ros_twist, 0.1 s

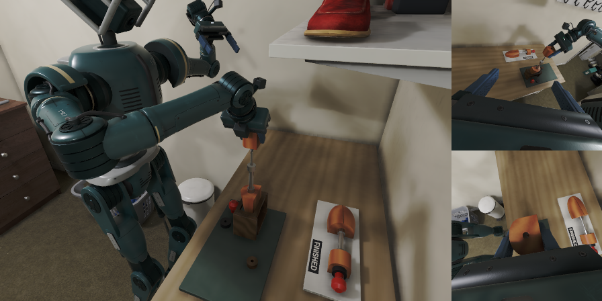R 473 14 337, -1 58 -82, 100 3 1, 47. L 257 285 509, 72 -41 -56, -44 -89 10, 110. Base. Camera 698 -606 686, -38 77 -51, 90 43 -3

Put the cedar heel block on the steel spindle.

right_twist: {linear: {x: -0.006, y: 0.007, z: -0.071}, angular: {x: -0.10, y: -0.09, z: 0.00}}
right_gripper: {position: 0.037}
left_twist: {linear: {x: 0.000, y: 0.000, z: 0.000}, angular: {x: 0.00, y: 0.00, z: 0.00}}
left_gripper: {position: 0.110}
cmd_vel: {linear: {x: 0.000, y: 0.000}, angular: {z: 0.00}}
